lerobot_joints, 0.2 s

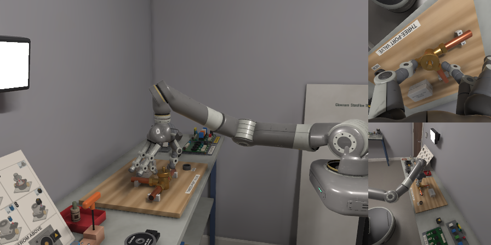R joints 36 99 122 78 148 -165 -120, 703 -28 970, 0 0 -100, 65 76 0, 59, tips 0 -42 176, 30 124 157, 0 40 178, -30 121 160. Torso joints 724. Base. Camera 443 1036 1379, 16 -96 -21, -99 -16 -1
{"j1.pos": 35.8, "j2.pos": 98.9, "j3.pos": 121.7, "j4.pos": 77.6, "j5.pos": 147.6, "j6.pos": -164.5, "j7.pos": -120.0, "grip.pos": 38, "thumb_x.pos": 0.0, "thumb_y.pos": -41.8, "thumb_z.pos": 175.7, "index_x.pos": 30.3, "index_y.pos": 124.5, "index_z.pos": 156.9, "middle_x.pos": 0.0, "middle_y.pos": 40.1, "middle_z.pos": 178.5, "ring_x.pos": -30.3, "ring_y.pos": 121.5, "ring_z.pos": 159.9, "t1.pos": 724.5, "forward.pos": 0.0, "left.pos": 0.0, "turn_left.pos": 0.0}

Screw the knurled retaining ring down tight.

{"j1.pos": 36.1, "j2.pos": 98.5, "j3.pos": 121.0, "j4.pos": 77.6, "j5.pos": 146.4, "j6.pos": -162.5, "j7.pos": -138.7, "grip.pos": 39, "thumb_x.pos": 0.0, "thumb_y.pos": -42.1, "thumb_z.pos": 175.8, "index_x.pos": 30.3, "index_y.pos": 123.6, "index_z.pos": 157.2, "middle_x.pos": 0.0, "middle_y.pos": 40.5, "middle_z.pos": 178.5, "ring_x.pos": -30.3, "ring_y.pos": 125.9, "ring_z.pos": 155.6, "t1.pos": 723.5, "forward.pos": 0.0, "left.pos": 0.0, "turn_left.pos": 0.0}
